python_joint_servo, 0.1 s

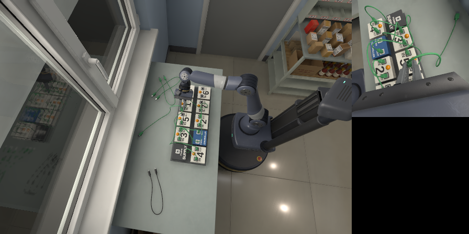R joints 10 37 56 35 93 -97, 585 39 913, 2 58 -81, 100 -5 -2, 12. Torso joints 277. Base. Camera 555 520 1935, 5 -38 -93, -99 -13 -1
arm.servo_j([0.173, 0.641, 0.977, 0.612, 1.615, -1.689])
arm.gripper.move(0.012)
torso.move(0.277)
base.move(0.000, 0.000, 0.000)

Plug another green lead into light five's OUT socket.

arm.servo_j([0.182, 0.658, 1.067, 0.606, 1.542, -1.803])
arm.gripper.move(0.000)
